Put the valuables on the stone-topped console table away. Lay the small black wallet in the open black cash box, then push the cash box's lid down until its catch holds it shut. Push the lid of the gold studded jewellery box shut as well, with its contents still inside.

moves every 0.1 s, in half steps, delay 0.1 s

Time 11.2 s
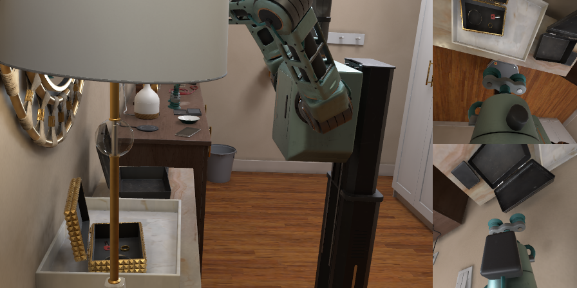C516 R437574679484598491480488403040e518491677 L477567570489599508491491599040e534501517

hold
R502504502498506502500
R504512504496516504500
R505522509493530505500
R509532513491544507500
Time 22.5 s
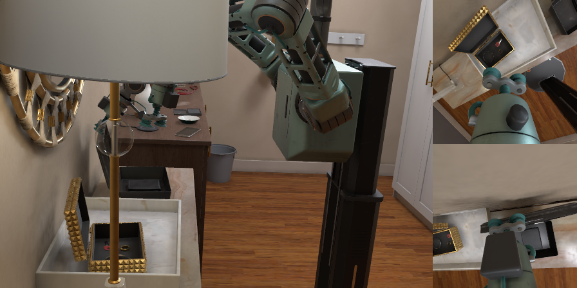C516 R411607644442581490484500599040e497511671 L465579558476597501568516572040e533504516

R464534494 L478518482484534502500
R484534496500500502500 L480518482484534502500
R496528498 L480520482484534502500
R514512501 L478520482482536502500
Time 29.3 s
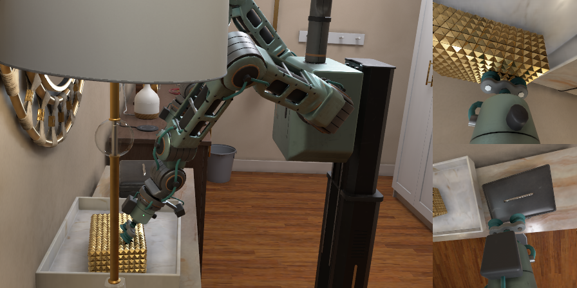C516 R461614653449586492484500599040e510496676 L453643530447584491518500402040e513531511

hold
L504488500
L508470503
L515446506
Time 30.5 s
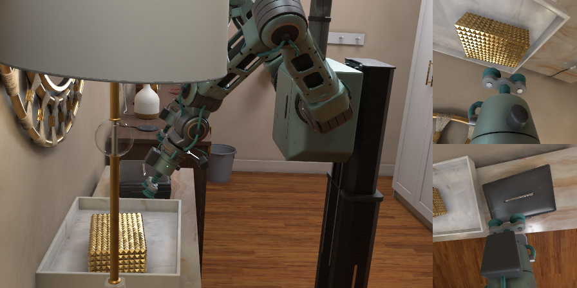C516 R461614653449586492484500599040e510496676 L467612534449586491518500402040e534508510

Le504494502
L500500500
hold
hold
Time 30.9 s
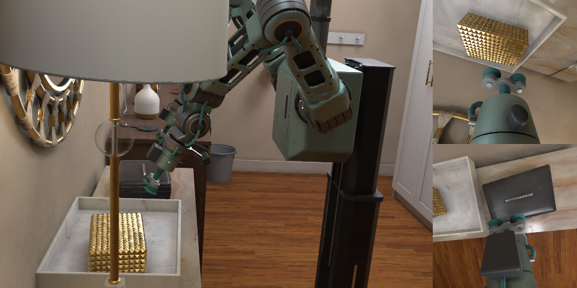C516 R461614653449586492484500599040e510496676 L467611534450586491518500402040e534507511

hold
L502498500
hold
hold
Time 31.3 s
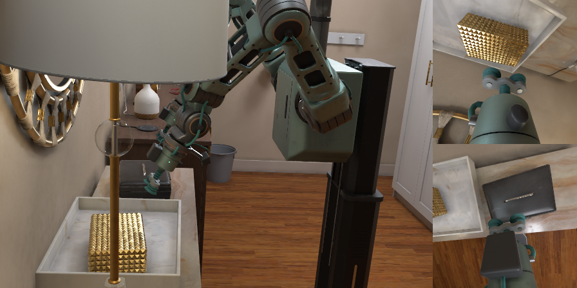C516 R461614653449586492484500599040e510496676 L467611534450586491518500402040e534507511

hold
hold
hold
hold
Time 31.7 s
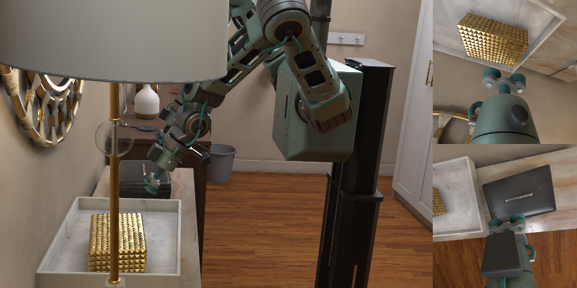C516 R461614653449586492484500599040e510496676 L467611534450586491518500402040e534507511

hold
hold
hold
hold
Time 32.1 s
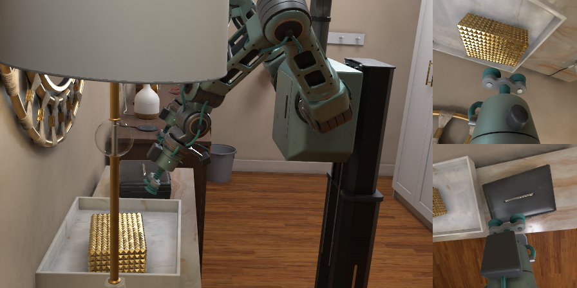C516 R461614653449586492484500599040e510496676 L467611534450586491518500402040e534507511

hold
hold
hold
hold
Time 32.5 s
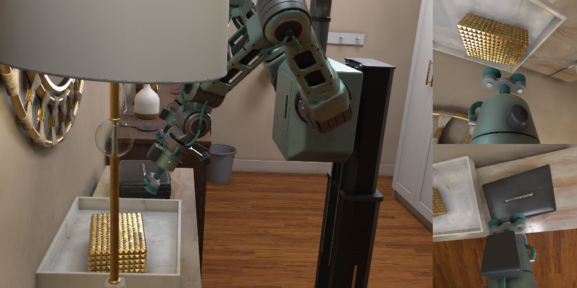C516 R461614653449586492484500599040e510496676 L467611534450586491518500402040e534507511

hold
hold
hold
hold
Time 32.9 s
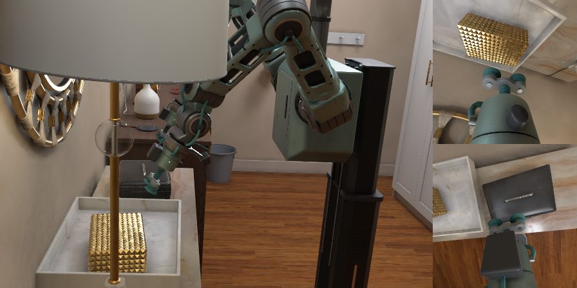C516 R461614653449586492484500599040e510496676 L467611534450586491518500402040e534507511

done
